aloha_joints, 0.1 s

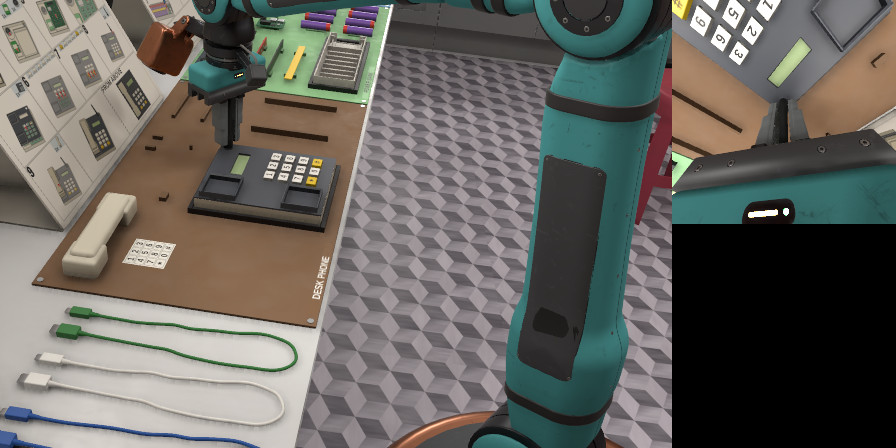R joints 15 2 109 0 69 1, 640 -155 48, 0 0 -100, 28 96 0, 14. Camera 48 745 635, 33 -75 -57, -89 -45 8
[0.263, 0.038, 1.900, 0.003, 1.198, 0.016, 0.12]

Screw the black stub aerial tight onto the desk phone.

[0.261, 0.035, 1.907, 0.002, 1.194, 0.567, 0.09]
